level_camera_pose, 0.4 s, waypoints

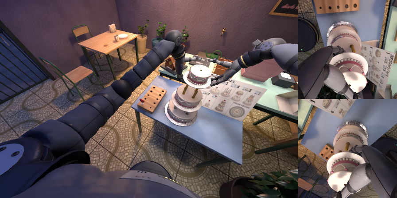R 340 341 471, -80 36 49, 34 93 -13, 96, tips 15 -20 119, 21 113 120, 4 114 121, -13 115 117, -28 112 97. L 245 341 493, 93 37 8, 37 -93 -4, 96, tips 15 20 119, 21 -114 119, 4 -114 121, -12 -115 117, -28 -112 97. Base. Head 13 52. Camera 785, 0 78 62, 100 0 0
R585585368420536549534593487096t500500500i500500500m500500500r500500500l500500500 L561585373593537508537407496096t500500500i500500500m500500500r500500500l500500500 B500500500 E500500

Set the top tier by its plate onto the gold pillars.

R585585368420536548534593487096i500498502m500501500r501498500 L562586374593537508537407497096i500503502r500503501
